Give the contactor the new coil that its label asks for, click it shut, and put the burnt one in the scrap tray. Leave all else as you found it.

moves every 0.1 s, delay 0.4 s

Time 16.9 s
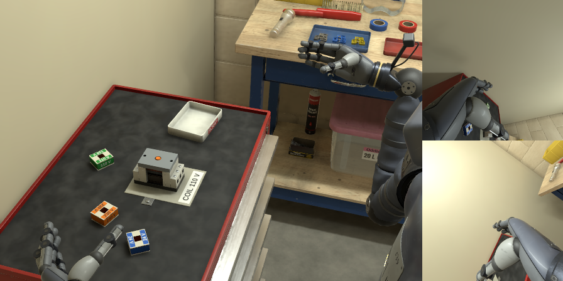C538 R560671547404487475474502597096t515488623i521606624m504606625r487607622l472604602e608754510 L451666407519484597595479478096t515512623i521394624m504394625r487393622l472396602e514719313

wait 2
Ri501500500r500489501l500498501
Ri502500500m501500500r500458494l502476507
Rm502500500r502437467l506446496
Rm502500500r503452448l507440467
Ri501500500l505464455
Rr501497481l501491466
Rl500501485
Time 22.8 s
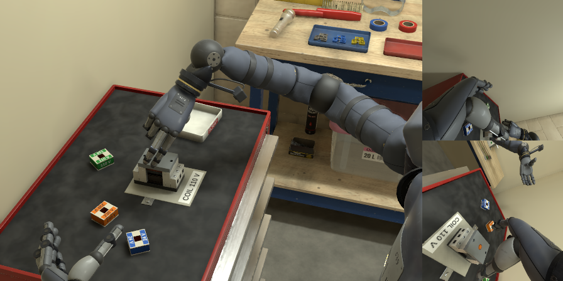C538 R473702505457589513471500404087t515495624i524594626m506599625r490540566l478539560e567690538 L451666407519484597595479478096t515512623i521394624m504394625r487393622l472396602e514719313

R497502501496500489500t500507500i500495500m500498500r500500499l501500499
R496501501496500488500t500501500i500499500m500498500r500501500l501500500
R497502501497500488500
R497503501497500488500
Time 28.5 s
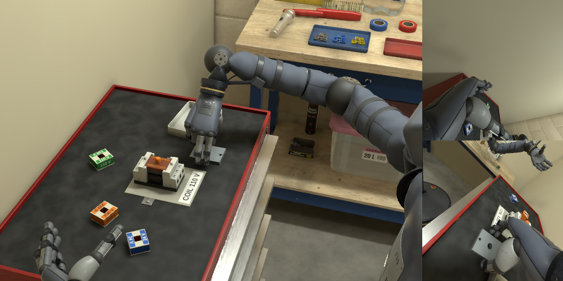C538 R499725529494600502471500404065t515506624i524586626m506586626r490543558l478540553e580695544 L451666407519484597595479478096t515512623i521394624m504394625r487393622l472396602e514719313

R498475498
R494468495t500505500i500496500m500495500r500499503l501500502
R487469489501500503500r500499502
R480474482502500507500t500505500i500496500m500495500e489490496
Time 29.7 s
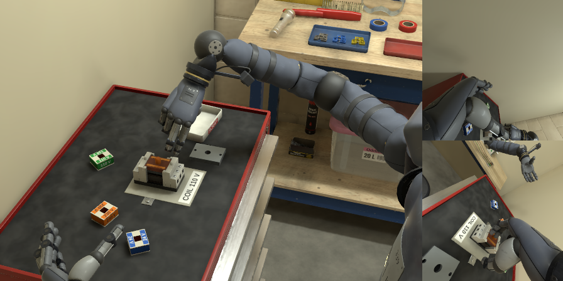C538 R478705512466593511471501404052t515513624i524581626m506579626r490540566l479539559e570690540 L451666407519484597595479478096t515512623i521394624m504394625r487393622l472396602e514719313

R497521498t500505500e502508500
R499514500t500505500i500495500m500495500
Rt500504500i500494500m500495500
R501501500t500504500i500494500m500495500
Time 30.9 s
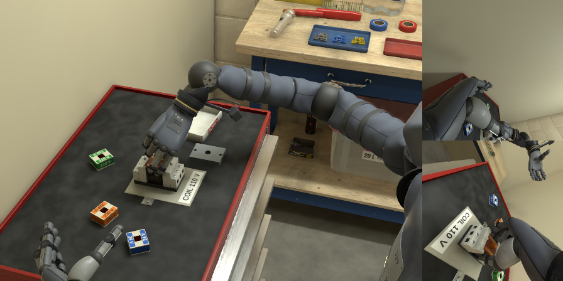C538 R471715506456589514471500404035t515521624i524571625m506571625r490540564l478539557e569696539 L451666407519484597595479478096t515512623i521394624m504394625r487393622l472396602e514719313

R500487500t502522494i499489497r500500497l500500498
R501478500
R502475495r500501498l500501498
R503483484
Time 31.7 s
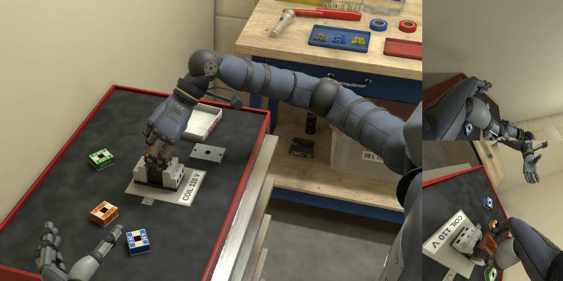C538 R472706503456589514471500404034t515521624i524571625m506571625r491541558l479541552e567692538 L451666407519484597595479478096t515512623i521394624m504394625r487393622l472396602e514719313

R508517462m500489496r500501499l500500499e496504497
R506519473
R504522483
R503525490
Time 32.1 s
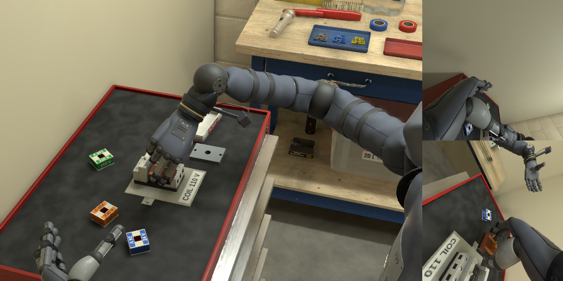C538 R476709485456589514471500404034t515521624i524571625m506571626r490542557l478542551e565694537 L451666407519484597595479478096t515512623i521394624m504394625r487393622l472396602e514719313

R501525495t501515497i499493499m500493498
R501520498t500503500i500498500m500498500
R501513500t500499500i500501500m500501500
Rt500498500i500502500m500502500
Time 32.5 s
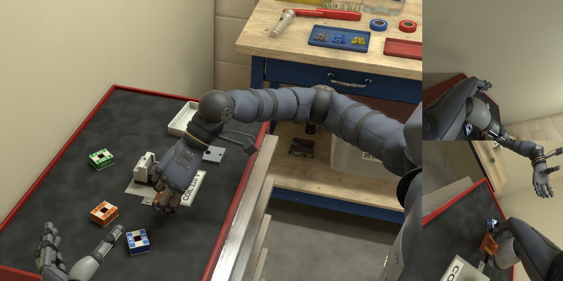C538 R478719476456589514471500404034t515521624i524570625m506570625r490542556l478542551e565698536 L451666407519484597595479478096t515512623i521394624m504394625r487393622l472396602e514719313

R500501500t500497500i500504500m500503500
Rt500496500i500506500m500506500r500500501l500500501
Rt500495500i500506500m500507500r500500503l500498504
Rt500497500r500499503l500499503
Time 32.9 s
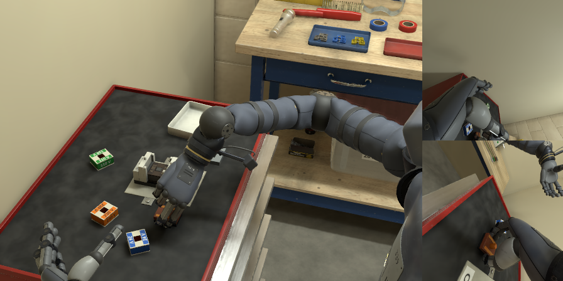C538 R478725476456589514471500404039t515518625i524572626m507572626r490542556l478542551e566701536 L451666407519484597595479478096t515512623i521394624m504394625r487393622l472396602e514719313

Rr500498507l500499504
R500498500l500500503
R500493500r500500504l501498504
R500485501r500500502
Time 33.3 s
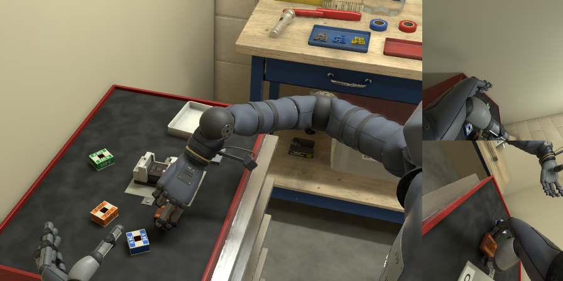C538 R478725476456589514471500404050t515514625i524579626m507579626r490542559l478541554e566701536 L451666407519484597595479478096t515512623i521394624m504394625r487393622l472396602e514719313

R500476503r500500502l501499503
R499470509500500501500t500498500i500503500m500502500
R496469519
R494474530501500502500
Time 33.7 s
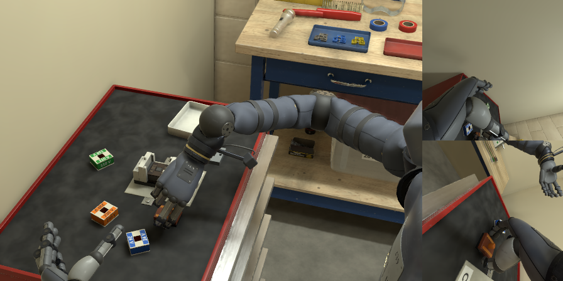C538 R478722476456589514471500404051t515513625i524579626m507580626r490540565l478539558e566699536 L451666407519484597595479478096t515512623i521394624m504394625r487393622l472396602e514719313

R493483540501500504500
R492493546502500505500e514497508
R492497546502500505500e513498507
R493504539501500504500e510501505
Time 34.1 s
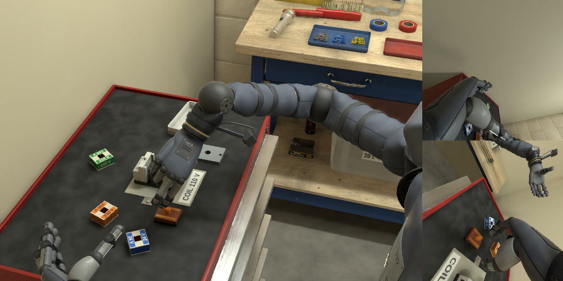C538 R476709483454588514471500404055t515512625i524582626m507582626r490540566l479539560e566694537 L451666407519484597595479478096t515512623i521394624m504394625r487393622l472396602e514719313

R495515526
R497523514501500501500
R499526506
R500525501t500505500i500495500m500494500
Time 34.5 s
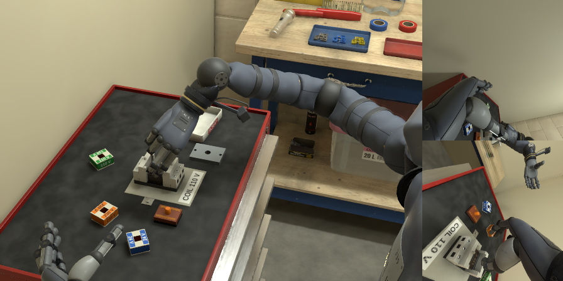C538 R472708502448584515471500404055t515512625i524582626m507582626r490540566l479539560e571694540 L451666407519484597595479478096t515512623i521394624m504394625r487393622l472396602e514719313

R500519500
R500511500t500505500i500495500m500494500
Rt500504500i500494500m500494500
Rt500504500i500494500m500494500
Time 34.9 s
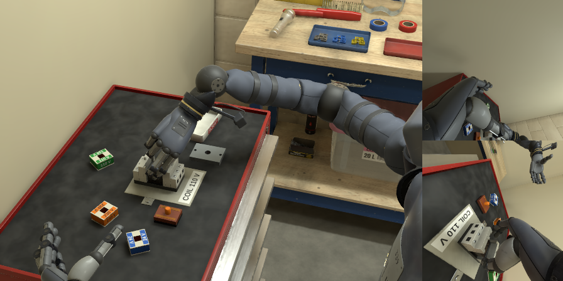C538 R471718506448584516471500404053t515513625i524581626m507580626r490540566l479539560e574699540 L451666407519484597595479478096t515512623i521394624m504394625r487393622l472396602e514719313

Rt500499500i500494500m500499500
Rt500503499i499498499m500497498
Rt501513498i499495499m499493498r500500498l500500498
Rt501521496i499491498m499490497r500500497l501500497
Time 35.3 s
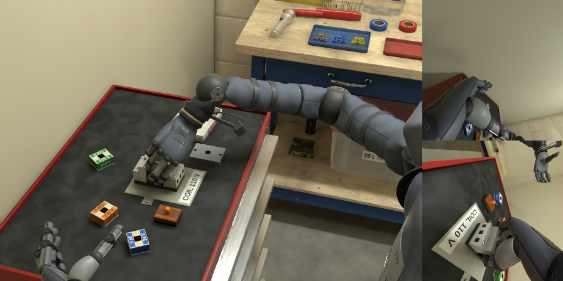C538 R471721506447584516471500404041t515517625i524574626m507573626r490540566l479539560e574700540 L451666407519484597595479478096t515512623i521394624m504394625r487393622l472396602e514719313

Rt501523495i499489498m499489497r500500497
Rt501523495i499488497m500488496r500500497l501501497
R501497500r500500497
R501493500r500500497l500500498
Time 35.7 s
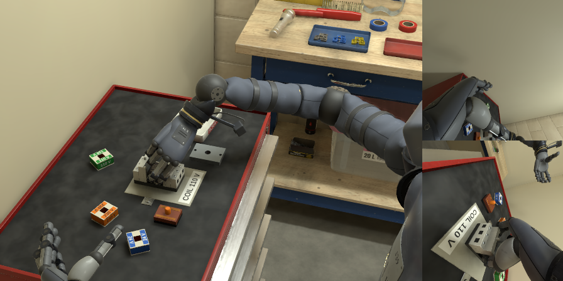C538 R471721506448584516471500404039t515518624i524573625m506572625r490540564l479539558e574700540 L451666407519484597595479478096t515512623i521394624m504394625r487393622l472396602e514719313

R500486500r500500497l500500498
R500479500
R501474500r500501497l500501498
R501472500
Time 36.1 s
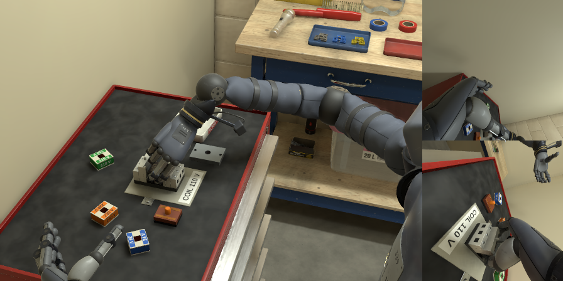C538 R471720506448584516471500404038t515518624i524572625m507572625r490540561l479540555e574699540 L451666407519484597595479478096t515512623i521394624m504394625r487393622l472396602e514719313

R502476504
R505484513r499501499l500501499
R510494525e512495506
R514502537e518498508
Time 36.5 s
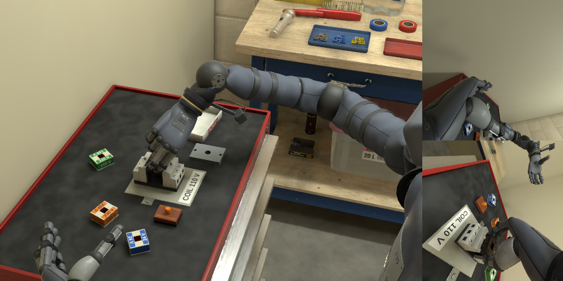C538 R471711506447583516471500404038t515518624i524572625m507572625r490541558l479540553e573697540 L451666407519484597595479478096t515512623i521394624m504394625r487393622l472396602e514719313

R517507544t502523495r500501499l500501499e521502508
R517509546e521503507
R517510546e521502506
R517509545e517500505
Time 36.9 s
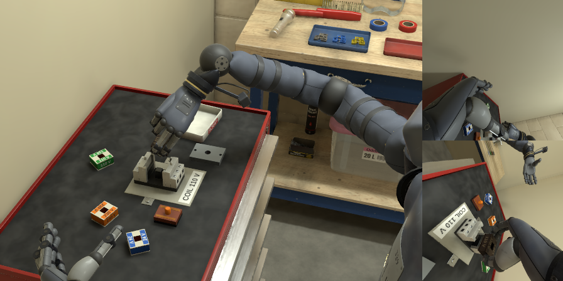C538 R475706516447584516471500404038t515518624i524572625m507572625r490542557l478541552e576693542 L451666407519484597595479478096t515512623i521394624m504394625r487393622l472396602e514719313

R517509545e513499504
R518509545
R517508543
R514507537
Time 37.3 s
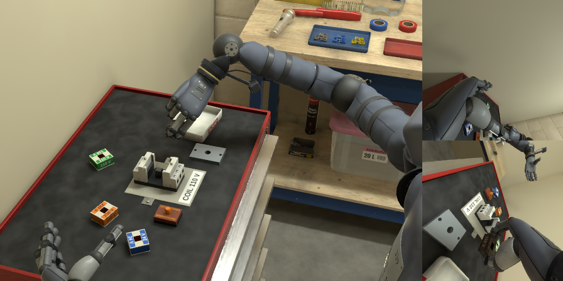C538 R482710537447583516471500404038t515518624i524572625m507572625r490542556l478542551e585694545 L451666407519484597595479478096t515512623i521394624m504394625r487393622l472396602e514719313

R511506528
R507504518
R504501510
R501500504
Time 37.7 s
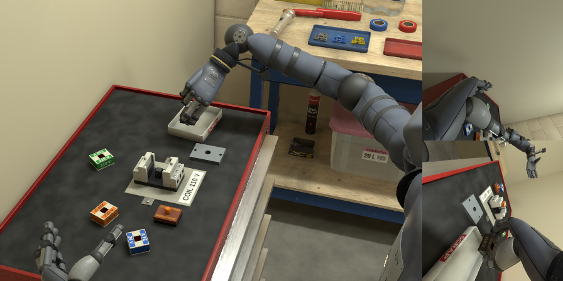C538 R489714555447583516471500404038t515518624i524572625m507572625r490542556l478542551e588694546 L451666407519484597595479478096t515512623i521394624m504394625r487393622l472396602e514719313

hold
hold
hold
R501503500
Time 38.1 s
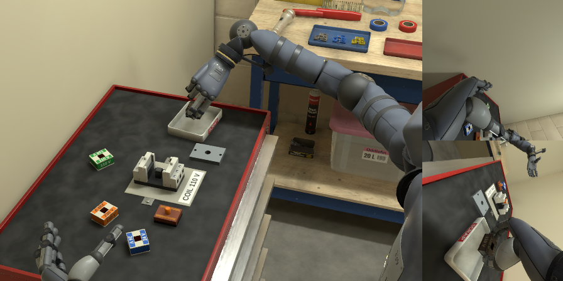C538 R491715561447584516471500404038t515518624i524572625m507572625r490542556l478542551e588694546 L451666407519484597595479478096t515512623i521394624m504394625r487393622l472396602e514719313

R501507500
R500514500
R500518500t502517497i499492499m499492498
R500515500t501506499i500497499m500497499
R500510500t500499500i500501500m500501500
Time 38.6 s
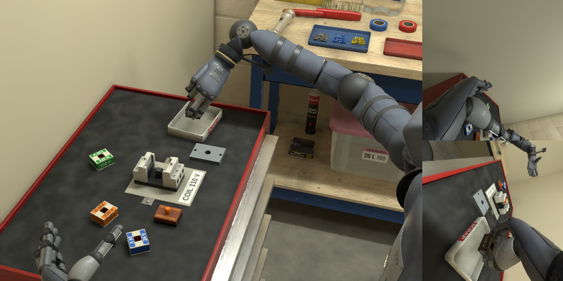C538 R491716561447584516471500404038t515518624i524572625m507572625r490542556l478542551e588695546 L451666407519484597595479478096t515512623i521394624m504394625r487393622l472396602e514719313

R500505499t499498500i500502500m500502500
Rt499497500i500503500m500503500
Rt500496500i500504500m500504500
R500499500500501499500t500495500i500507500m500508500r500500503l501498503
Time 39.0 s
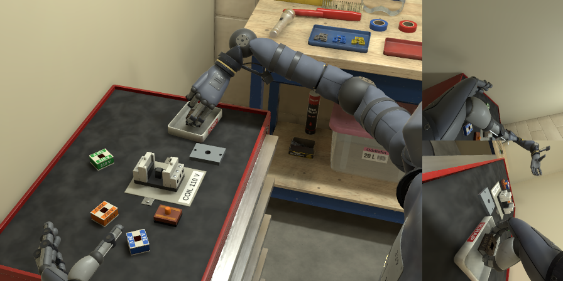C538 R491722561448584516471500404039t516518624i524572625m506572625r490542556l478542551e589697546 L451666407519484597595479478096t515512623i521394624m504394625r487393622l472396602e514719313

Rt500497500m500506500r500499504l501497504
R500500500t500499500r500498507l500499503
Rr500500504l500499502
R500495500r500500503l500500502
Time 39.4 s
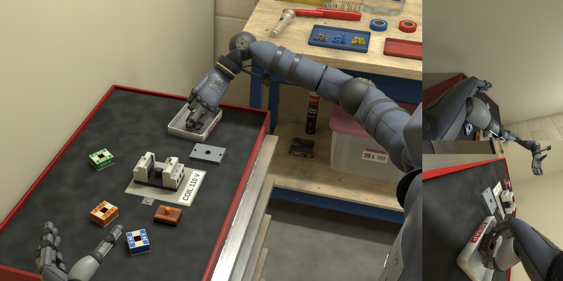C538 R491723561448584516471500404048t515513624i524577625m507577626r490542556l478542551e589697546 L451666407519484597595479478096t515512623i521394624m504394625r487393622l472396602e514719313

R499489499r500500502
R495482496r500500502l500500502
R488479492500502500500r500500502e491489499
R476485484501507501500l500500502e489493498
